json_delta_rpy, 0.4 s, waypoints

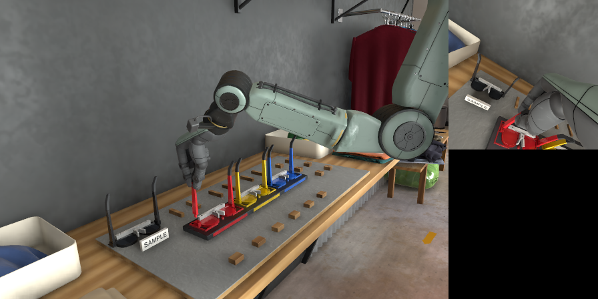R 461 433 152, 5 3 -100, 97 22 6, 0, tips 20 44 148, 22 67 150, 8 54 76, -13 52 68. Base. Camera -265 715 436, 86 -44 -26, -47 -88 -5

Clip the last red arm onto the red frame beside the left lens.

{"arm": {"position": {"x": 0.8, "y": -1.7, "z": -10.4}, "rotation": {"roll": -1.1, "pitch": -0.3, "yaw": 1.0}, "thumb": {"thumb_x": 2.5, "thumb_y": 18.2, "thumb_z": -6.5}, "index": {"index_x": 2.4, "index_y": -17.7, "index_z": -6.9}, "middle": {"middle_x": 0.0, "middle_y": 0.0, "middle_z": -0.1}, "ring": {"ring_x": 0.0, "ring_y": 0.1, "ring_z": 0.0}}}
